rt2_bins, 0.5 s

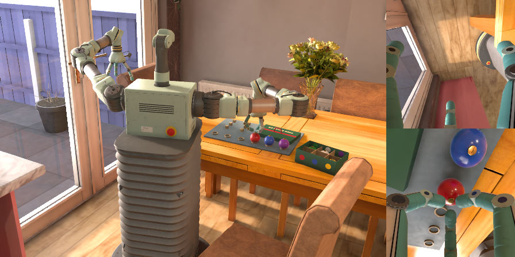R 353 -403 852, 0 0 -100, -88 47 0, 18, tips 0 -17 132, 15 9 132, -15 8 132. L 520 392 1043, 0 0 -100, 0 -100 0, 142, tips 0 82 147, 71 -41 147, -71 -41 147. Base. Camera -1516 -424 1619, 91 17 -38, 19 -98 1

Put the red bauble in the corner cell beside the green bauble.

0 128 128 123 128 128 128 222 128 128 128 128 128 128 128 128 128 128 128 128 128 128 128 0 128 128 128 128 128 128 128 128 128 128 128 128
